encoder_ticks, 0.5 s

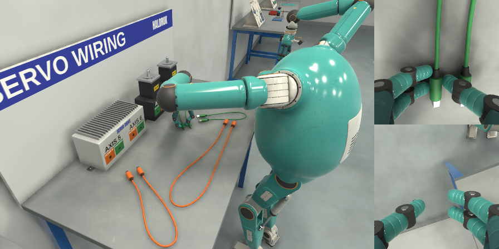R joints 51 131 -50 124 119 -72 -77, 266 -468 195, 1 1 -100, 0 100 1, 27, tips 0 -22 145, 12 21 147, -12 21 147. L joints 76 61 -74 106 82 -82 115, 433 220 17, -2 5 -100, -60 -80 -3, 12, tips 0 15 145, 12 -13 147, -12 -16 147. Torso joints 481. Base. Camera -250 947 699, 55 -61 -57, -74 -67 0
2629,3533,1474,3454,3401,1234,1169,27,0,-22,145,12,21,147,-12,21,147,2909,2747,1206,3259,2982,1110,3352,12,0,15,145,12,-13,147,-12,-16,147,481,0,0,2048

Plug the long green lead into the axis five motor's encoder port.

2631,3536,1475,3454,3403,1234,1168,26,0,-22,145,12,21,147,-12,21,147,2908,2747,1204,3259,2980,1109,3353,0,0,-4,135,12,3,140,-12,1,140,480,0,0,2048
